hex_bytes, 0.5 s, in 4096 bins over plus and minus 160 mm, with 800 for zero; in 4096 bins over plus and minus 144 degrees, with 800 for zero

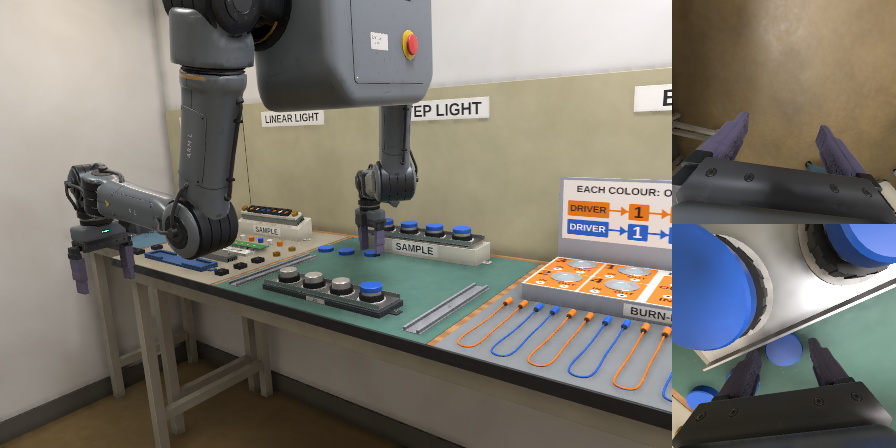R 85 426 1591, 0 100 0, 57 0 -82, 67. L -501 318 1054, 0 100 0, -58 0 -81, 94. Base. Camera 450, -1 21 98, 100 6 0

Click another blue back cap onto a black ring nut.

80480086D7FF80180796B800800800800800800000800800800
